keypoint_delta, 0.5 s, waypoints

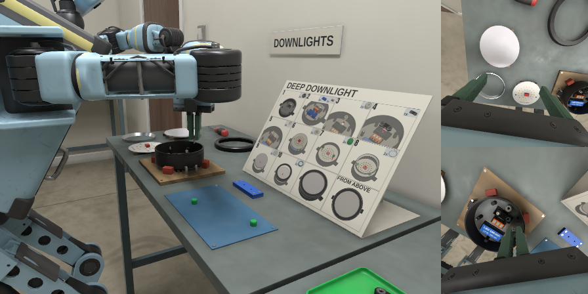R -75 227 910, 0 100 1, 98 1 -21, 7. L -182 147 1241, 0 100 0, 40 0 -92, 110. Base. Camera 335, 0 28 96, 100 -1 0

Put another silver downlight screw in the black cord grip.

R488536513507500491493500505 L500501500 B500500500
